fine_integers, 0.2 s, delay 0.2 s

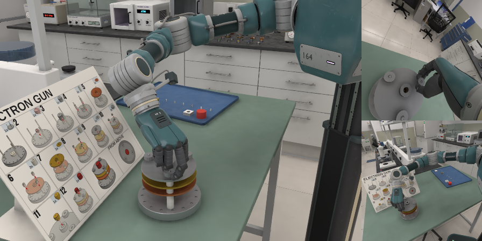R 544 53 120, -1 0 -100, -30 95 1, 16, tips 15 29 123, 24 56 125, 7 62 126, -10 40 65, -21 40 59. Base. Camera 805 634 523, -40 -82 -41, -90 44 -1
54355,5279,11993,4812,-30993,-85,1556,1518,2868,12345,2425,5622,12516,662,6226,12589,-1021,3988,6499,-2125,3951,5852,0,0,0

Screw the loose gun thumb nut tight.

54498,5259,12164,-5511,-30877,-131,0,1620,4293,12018,2226,4588,12228,609,4935,12097,-1017,3979,6086,-2045,4057,5494,-1,3,5
